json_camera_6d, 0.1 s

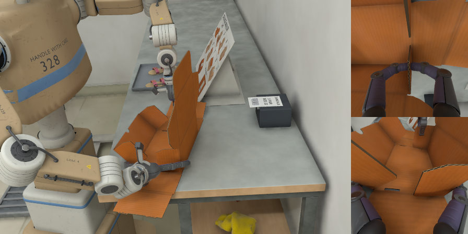R -56 143 1189, 31 -11 95, 95 -5 -31, 126, tips 0 -98 129, 0 100 131. L 28 12 1335, 24 89 39, 26 -44 86, 0, tips 0 8 129, 0 -6 130. Base. Camera 726, -8 -86 -49
{"right": {"position": [-0.056, 0.143, 1.189], "rotation": [-0.078, -0.993, -0.089, 0.948, -0.047, -0.314], "gripper": 0.126, "thumb": [0.000, -0.098, 0.129], "index": [0.000, 0.100, 0.131]}, "left": {"position": [0.028, 0.012, 1.335], "rotation": [-0.937, 0.101, 0.336, 0.260, -0.441, 0.859], "gripper": 0.000, "thumb": [0.000, 0.008, 0.129], "index": [0.000, -0.006, 0.130]}, "base": [0.000, 0.000, 0.000]}

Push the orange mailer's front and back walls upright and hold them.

{"right": {"position": [-0.054, 0.140, 1.187], "rotation": [-0.059, -0.994, -0.091, 0.955, -0.030, -0.294], "gripper": 0.126, "thumb": [0.000, -0.097, 0.130], "index": [0.000, 0.098, 0.133]}, "left": {"position": [0.028, 0.013, 1.336], "rotation": [-0.937, 0.098, 0.335, 0.262, -0.438, 0.860], "gripper": 0.000, "thumb": [0.000, 0.000, 0.124], "index": [0.000, 0.008, 0.120]}, "base": [0.000, 0.000, 0.000]}
